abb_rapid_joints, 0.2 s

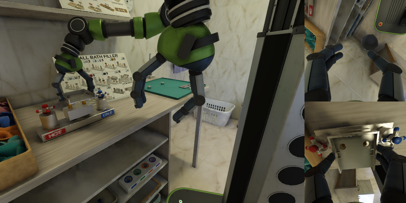R joints -20 19 69 28 -60 132, 583 7 141, -2 -1 -100, -50 -87 2, 94, tips 0 -56 145, 12 55 147, -12 55 147. L joints 0 -44 136 0 -110 -1, 210 221 202, 37 0 -93, -93 0 -37, 60, tips 0 39 145, 12 -38 146, -12 -38 146. Torso joints 836. Base. Camera 164 476 314, 21 -91 -36, -98 -22 -2
T_ROB_R: MoveAbsJ [-19.7,19.1,68.7,28.5,-59.7,131.7], vmax, fine, tool0;
T_ROB_R: g_MoveTo 94.0;
T_ROB_R: Set_thumb [0.0,-55.9,145.4];
T_ROB_R: Set_index [11.5,55.1,146.8];
T_ROB_R: Set_middle [-11.5,55.2,146.7];
T_ROB_L: MoveAbsJ [0.4,-44.0,135.8,0.0,-109.7,-0.6], vmax, fine, tool0;
T_ROB_L: g_MoveTo 59.6;
T_ROB_L: Set_thumb [0.0,38.9,145.2];
T_ROB_L: Set_index [11.5,-37.8,146.5];
T_ROB_L: Set_middle [-11.5,-37.8,146.5];
Set_torso [836.4];
Set_base [0.0,0.0,0.0];

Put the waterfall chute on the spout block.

T_ROB_R: MoveAbsJ [-19.7,19.3,67.4,28.9,-58.6,130.9], vmax, fine, tool0;
T_ROB_R: g_MoveTo 79.0;
T_ROB_R: Set_thumb [0.0,-32.4,145.0];
T_ROB_R: Set_index [11.5,35.2,146.8];
T_ROB_R: Set_middle [-11.5,36.4,146.8];
T_ROB_L: MoveAbsJ [0.3,-44.0,135.8,0.0,-109.7,-0.5], vmax, fine, tool0;
T_ROB_L: g_MoveTo 60.5;
T_ROB_L: Set_thumb [0.0,39.3,145.1];
T_ROB_L: Set_index [11.5,-38.6,146.5];
T_ROB_L: Set_middle [-11.5,-38.6,146.5];
Set_base [-0.1,0.0,0.0];
